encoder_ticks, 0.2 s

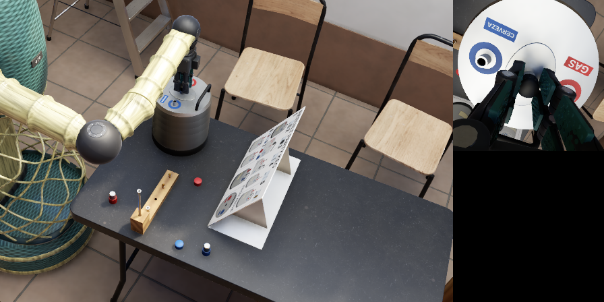R joints 89 14 96 102 90 96 -95, 638 164 260, 0 0 -100, -6 100 0, 21. Torso joints 646. Camera 1081 -1120 1535, -13 64 -76, 94 31 10
3057,2207,3138,3207,3071,3135,962,21,646

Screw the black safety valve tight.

3059,2208,3133,3207,3073,3130,1246,0,647
